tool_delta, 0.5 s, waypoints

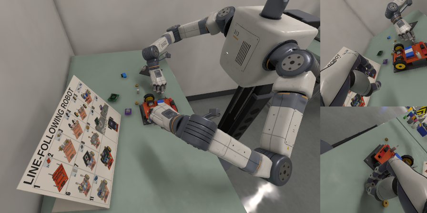R 27 627 703, 0 100 0, 45 0 -89, 6, tips 16 33 125, 23 53 125, 6 55 126, -10 41 66, -21 39 59. L 21 470 356, -21 94 27, 56 34 -75, 11, tips 15 -29 124, 15 -66 126, 6 -43 75, -10 -40 65, -21 -39 59. Base. Camera 657, 3 73 68, 100 -4 0

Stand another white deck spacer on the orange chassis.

R500507482500500500494t500508498i499497498m500494498r500500495l501500496 L500500500500500500501t500500500i500500500m500500500r500500500l500499499 B500500500
